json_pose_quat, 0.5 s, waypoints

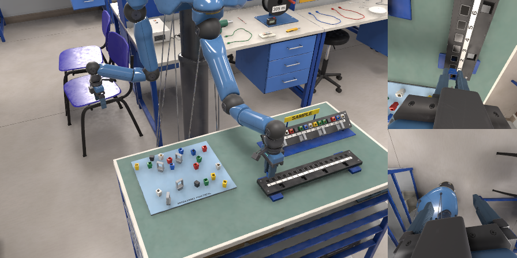R 271 -400 -7, 0 0 -100, -42 -91 0, 94. L 373 691 86, 0 0 -100, 57 82 0, 20. Base. Camera 1400 1024 1148, -65 -44 -62, -55 84 -3
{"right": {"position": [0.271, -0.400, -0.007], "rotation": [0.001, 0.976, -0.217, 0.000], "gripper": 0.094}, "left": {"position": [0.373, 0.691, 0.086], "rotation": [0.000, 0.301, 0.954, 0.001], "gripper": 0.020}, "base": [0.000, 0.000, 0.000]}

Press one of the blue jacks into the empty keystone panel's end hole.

{"left": {"position": [0.373, 0.691, 0.074], "gripper": 0.000}}
